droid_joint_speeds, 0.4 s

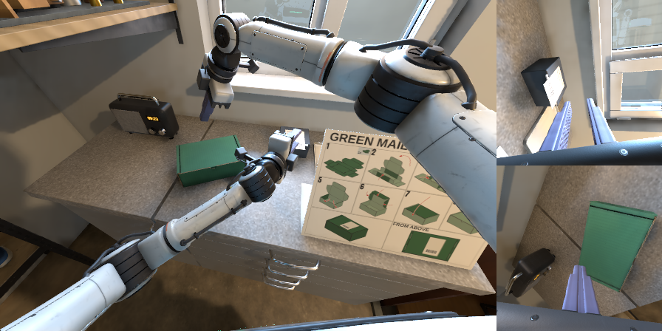R joints 98 1 -90 49 98 -65 -58, 646 92 208, 30 40 -86, -89 -21 -41, 0. L joints 39 -1 -61 93 -14 -45 -40, 572 -190 163, 80 -57 -19, 19 -6 98, 30. Torso joints 404. Base. Head -5 47. Camera 149 -6 503, 68 -6 -73, -8 -100 0

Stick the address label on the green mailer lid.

[0.00, 0.00, 0.00, 0.00, 0.00, 0.00, 0.00, 1.00, -0.05, -0.01, 0.00, -0.08, -0.07, 0.09, 0.04, 0.77, 0.000, 0.000, 0.000, 0.000, 0.00, 0.00]
